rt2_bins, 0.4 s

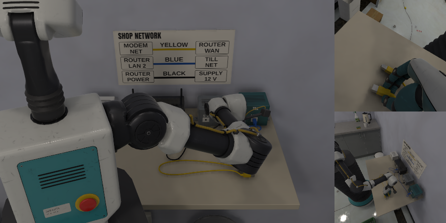R 235 -593 16, 16 -22 -96, -89 39 -24, 7, tips 15 36 124, 24 59 125, 6 57 124, -10 41 57, -21 41 52. Base. Camera -657 -25 994, 77 -25 -59, -33 -95 -2

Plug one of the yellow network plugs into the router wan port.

0 128 128 143 128 128 128 255 127 122 131 128 130 129 128 130 129 128 130 127 128 129 127 128 128 128
